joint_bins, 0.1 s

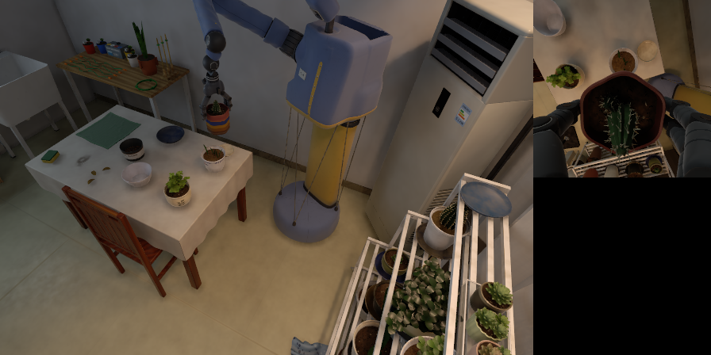R joints 126 39 -116 124 -73 21 -13, 632 -181 1216, 1 0 -100, -100 -8 -1, 121, tips 0 -73 177, 15 70 178, -15 71 178. Torso joints 812. Base. Camera 1250 1066 2140, -42 -55 -72, -80 60 2

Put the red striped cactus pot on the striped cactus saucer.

130 121 131 125 129 133 131 179 128 128 128 128 128 128 128 128 128 128 128 128 128
